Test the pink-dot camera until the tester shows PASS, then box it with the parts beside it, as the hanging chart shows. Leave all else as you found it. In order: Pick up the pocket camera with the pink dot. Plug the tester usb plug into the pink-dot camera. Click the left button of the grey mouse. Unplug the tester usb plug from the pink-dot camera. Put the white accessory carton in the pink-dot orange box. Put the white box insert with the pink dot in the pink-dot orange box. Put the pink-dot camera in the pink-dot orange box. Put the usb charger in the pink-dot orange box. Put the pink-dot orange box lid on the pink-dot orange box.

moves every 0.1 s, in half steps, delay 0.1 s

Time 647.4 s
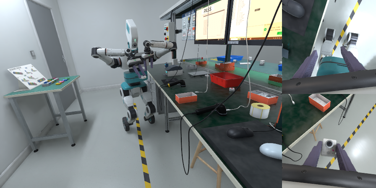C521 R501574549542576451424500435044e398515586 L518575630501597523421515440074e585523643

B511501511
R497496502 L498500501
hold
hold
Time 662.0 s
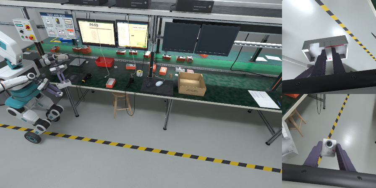C540 R311732517565576507512500401044e224675451 L307729556530589467574500568018e281700647

B547499476
B555499471
B560498468
R500500497 B562498467
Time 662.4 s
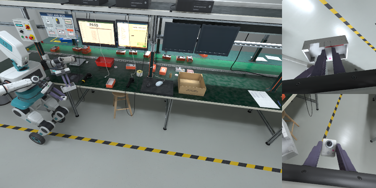C540 R327732501565576502504500400044e234675444 L326729541527590465579500562018e305700635

L500500497 B561498468
B557499470
B550499473
B541499477
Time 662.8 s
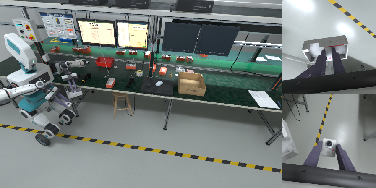C540 R346733480565576496494500400044e247675432 L349729520524590463584500554018e337700615

R499498501 B531499483
R500498503 L497498503 B518500490
hold
hold
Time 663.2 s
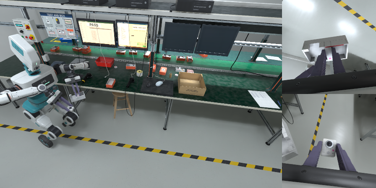C540 R354733470564576494490500401044e254675425 L358729510522590462587500550018e353700603

hold
hold
hold
hold
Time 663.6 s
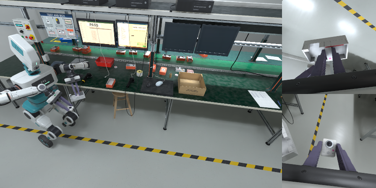C540 R353733471565576493490500401044e254675426 L357729510522590462587500550018e353700604

hold
B503500503
B511500510
B521500520
R503502500 L503502500 B531501530
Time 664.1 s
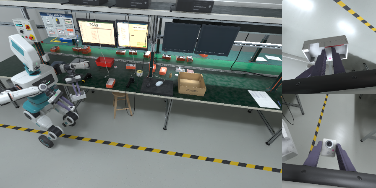C540 R357732472565576495492500400044e257675425 L360729512523590462586500552018e354700604

B539502538
R503500503 B547502545
L501502501 B554502552
B559503557
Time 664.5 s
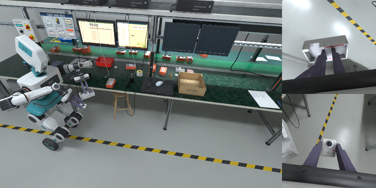C540 R383732481565576503504500400044e286675422 L381729520528590465578500562018e362700611

B563504561
L501500501 B566504564
L501500501 B567504565
B566504564
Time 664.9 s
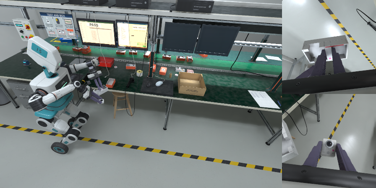C540 R420732500563576515523500403044e335674423 L411729538534590471565500576018e374700623

B565504563
B562503560
B557503555
B551503549
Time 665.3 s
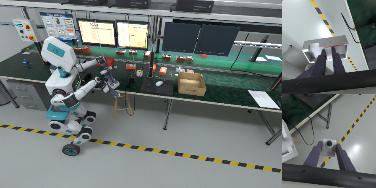C540 R453733525559576527541500409044e384674434 L436729561538590478550500587018e385700638

B544502543
B535501535
L499498499 B527500526
R499498499 B518500517
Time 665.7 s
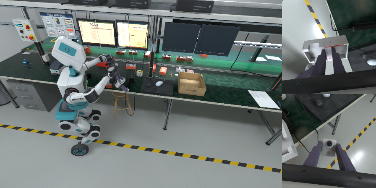C540 R471733545555576534552500415044e417674447 L450729579541590483539500592018e390701650

R499500496 L500498497 B508500508
hold
hold
hold
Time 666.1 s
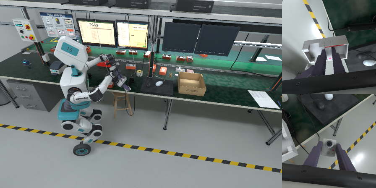C540 R473733548555576535554500416044e424675451 L452729582541590484537500593018e391700652

R501500501
hold
hold
L496502504498492504500
L490504507494482508500
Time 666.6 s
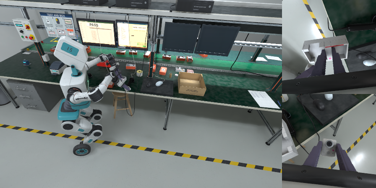C540 R473733548555576535554500416044e424675451 L452729582541590484536500593018e391700652

L486506511493470513500
L480510517493460518500
L474512519491450522500
L473512521491444522500
